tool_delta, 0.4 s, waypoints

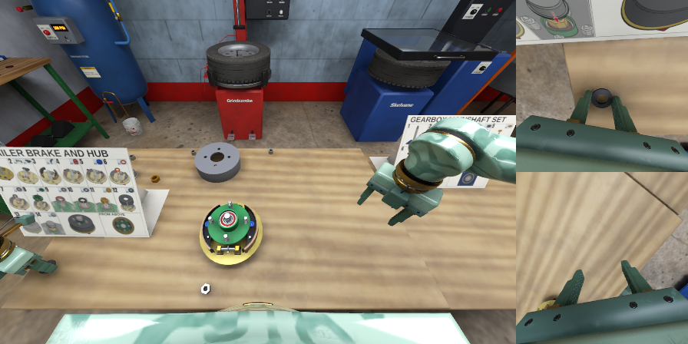R 301 394 206, 0 100 -1, 69 0 -72, 68. L -633 570 114, -1 100 -1, 96 0 -28, 37. Base. Head 0 50. Camera 583, 0 77 64, 100 0 0

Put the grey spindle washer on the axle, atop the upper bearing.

R500500500499502500500 L514529469501501500490 B500500500
